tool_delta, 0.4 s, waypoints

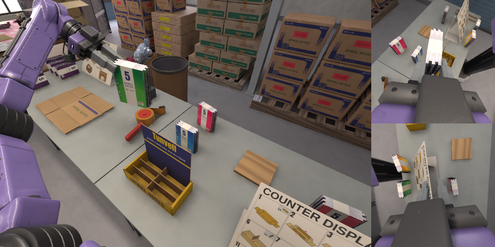R 367 266 163, -36 91 22, 52 0 85, 22. L -216 231 524, 78 58 -21, -29 5 -96, 34. Base. Head 26 43. Camera 699, 0 68 74, 100 0 0

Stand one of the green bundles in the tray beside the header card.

R498499499500500500500 L503499501500500500490 B500500547
